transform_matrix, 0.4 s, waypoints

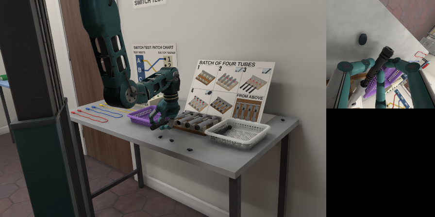R 265 293 49, -32 56 -76, -44 62 64, 24, tips 0 -23 152, 17 10 151, -16 9 151. Base. Camera 90 -818 458, 17 94 -29, 98 -20 -8
matrix: -0.836 -0.444 -0.322 0.265 -0.546 0.622 0.561 0.293 -0.049 0.645 -0.763 0.049; gripper: 0.024; thumb: 0.000 -0.023 0.152; index: 0.017 0.010 0.151; middle: -0.016 0.009 0.151
base: 0.000 0.000 0.000

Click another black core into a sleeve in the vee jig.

matrix: -0.838 -0.447 -0.313 0.291 -0.544 0.640 0.543 0.312 -0.042 0.625 -0.779 0.051; gripper: 0.009; thumb: 0.000 -0.019 0.151; index: 0.015 0.007 0.150; middle: -0.014 0.007 0.150
base: -0.001 0.000 0.000
